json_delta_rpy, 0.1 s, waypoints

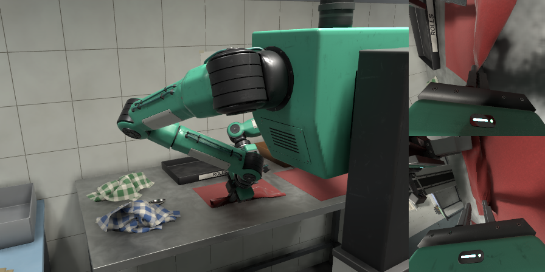R 454 -100 60, -73 7 -68, 68 -6 -73, 27. L 429 26 27, 64 -8 -77, -76 7 -64, 4. Base. Camera -508 642 567, 85 -46 -27, -48 -87 -3

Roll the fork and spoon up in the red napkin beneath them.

{"right": {"position": {"x": 0.3, "y": 0.1, "z": 1.9}, "rotation": {"roll": -0.3, "pitch": -1.8, "yaw": 0.0}}, "left": {"position": {"x": 0.1, "y": 0.1, "z": -0.2}, "rotation": {"roll": 0.2, "pitch": 1.9, "yaw": 0.0}, "grip": 0.06}}
